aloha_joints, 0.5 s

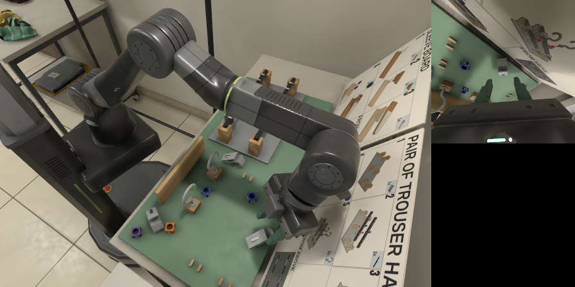R joints 75 60 36 -14 98 -47, 115 -660 93, -29 16 -94, -48 -87 0, 47. Torso joints 380. Base. Camera -84 -746 630, 40 48 -78, 72 -69 -5
[1.310, 1.039, 0.620, -0.243, 1.717, -0.812, 0.43, 0.380, 0.000, 0.000, 0.000]

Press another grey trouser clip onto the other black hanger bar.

[1.317, 1.055, 0.699, -0.250, 1.628, -0.795, 0.43, 0.380, 0.000, 0.000, 0.000]
